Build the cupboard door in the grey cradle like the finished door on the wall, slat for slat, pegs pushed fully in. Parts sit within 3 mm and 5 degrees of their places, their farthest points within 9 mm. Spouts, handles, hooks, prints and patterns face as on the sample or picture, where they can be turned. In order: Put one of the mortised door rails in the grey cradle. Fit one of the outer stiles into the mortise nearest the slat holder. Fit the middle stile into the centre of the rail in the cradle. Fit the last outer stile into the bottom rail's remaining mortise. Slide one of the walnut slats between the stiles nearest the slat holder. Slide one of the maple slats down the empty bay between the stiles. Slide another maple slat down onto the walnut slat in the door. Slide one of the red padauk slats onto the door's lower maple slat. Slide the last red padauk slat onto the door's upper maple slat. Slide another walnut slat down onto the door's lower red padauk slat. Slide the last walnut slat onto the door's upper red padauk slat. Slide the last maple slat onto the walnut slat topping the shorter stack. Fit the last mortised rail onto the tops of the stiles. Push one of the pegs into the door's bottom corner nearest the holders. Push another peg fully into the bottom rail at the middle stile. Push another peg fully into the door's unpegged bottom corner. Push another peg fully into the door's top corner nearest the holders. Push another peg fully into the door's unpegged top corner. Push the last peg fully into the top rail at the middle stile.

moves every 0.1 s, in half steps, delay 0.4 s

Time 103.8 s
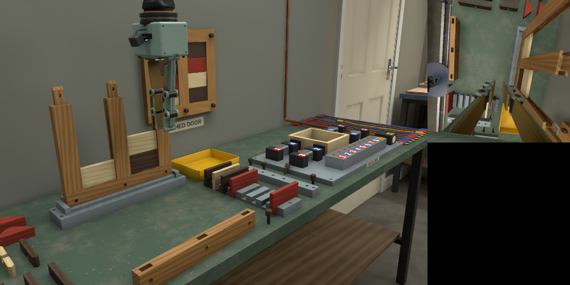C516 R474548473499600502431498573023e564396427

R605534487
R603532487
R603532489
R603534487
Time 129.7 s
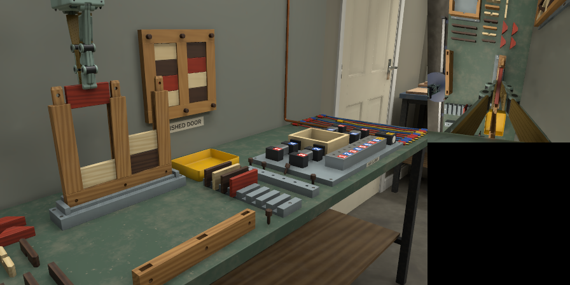C516 R423524469500600500432500574010e533427427

R500582498
R500562500
R500542500
R500524500
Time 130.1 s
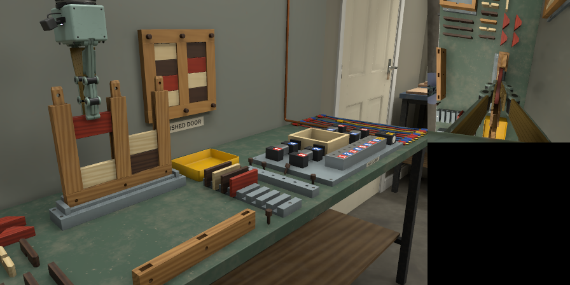C516 R423543469500600500432501574010e530432428

R498516500
R500508500
R500502500502500500500
hold
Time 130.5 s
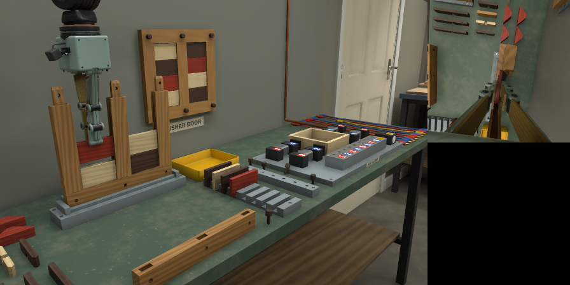C516 R423556469500600500432500573010e528435429

R500500500
R500500500500500500512
hold
hold
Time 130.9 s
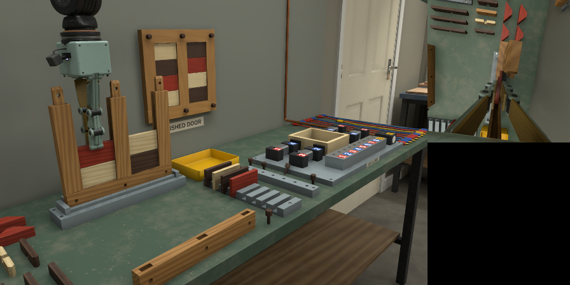C516 R423557469500600500432500573010e528435428

hold
R500496500
R500478500
R506458494
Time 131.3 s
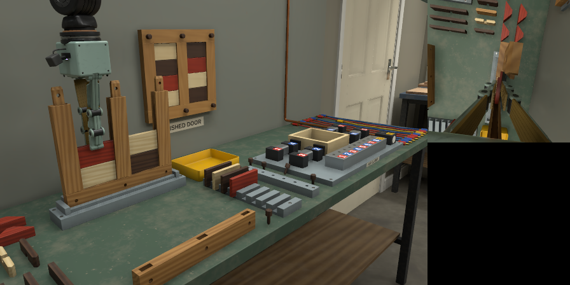C516 R423557469500600500432500573023e528435428

R527450471
R551456447
R573472434
R587488438
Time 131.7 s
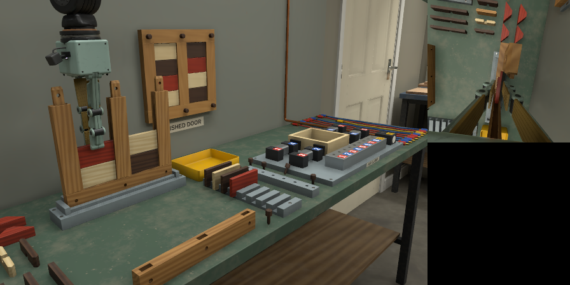C516 R423554469500600500432500573023e529433428

R600504461498498496500
R609514490
R607522519496498494500
R604528533
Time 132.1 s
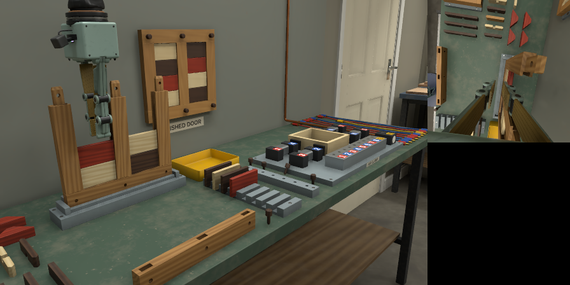C516 R435546458498600501432498573023e541414420

R602530545
R602532549
R600530551498498496500
R598532551
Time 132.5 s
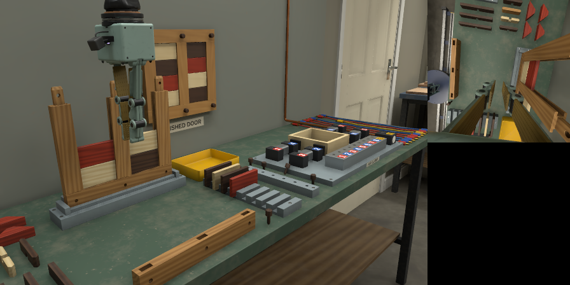C516 R460550458499600501431499572023e553402420

R598532551
R600530549500502498500
R600532549
R598532551
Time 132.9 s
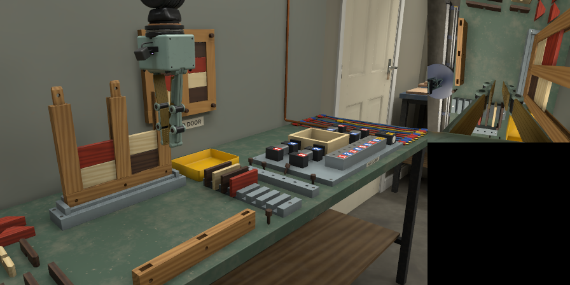C516 R478557467500600499430500571023e562397427

R594538549502502498500
R590544547
R576550538502502498500
R555552529502502498500
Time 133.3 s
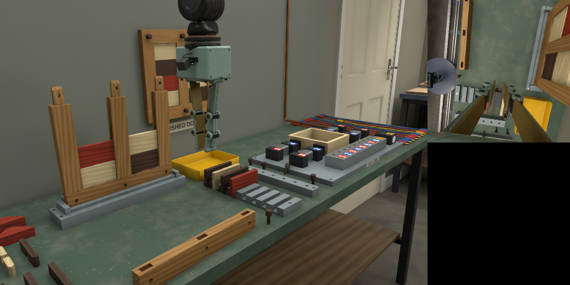C516 R502564479499600499430500572023e571394435

R531544516
R514532507
R504520502
R500514502
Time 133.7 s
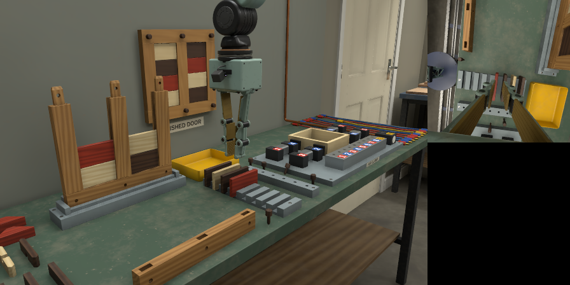C516 R517573486498600499431500573023e575395444

R498506500
hold
hold
hold
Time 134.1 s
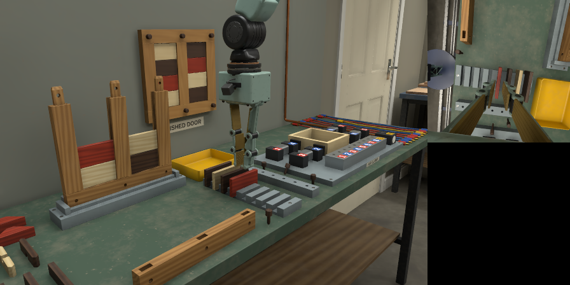C516 R520579488499600499432500573023e573398446

hold
R502514500500502500500
R502528500
R502532500
